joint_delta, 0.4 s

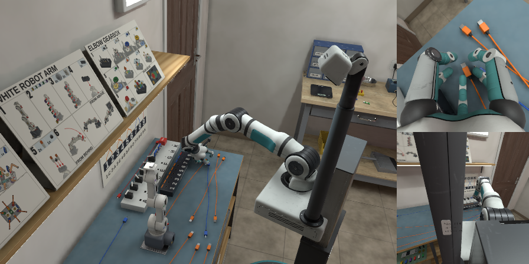R joints 8 74 65 -56 58 -70, 680 -259 36, -9 -69 -72, -22 72 -66, 45, tips 0 -31 146, 29 -10 146, 18 24 146, -18 25 147, -29 -10 146. Torso joints 727. Base. Camera -169 1238 1289, 44 -72 -53, -84 -55 5

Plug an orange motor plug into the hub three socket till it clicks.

R496509492501505500473t500515500i486504500m491489501r509487500l514504500
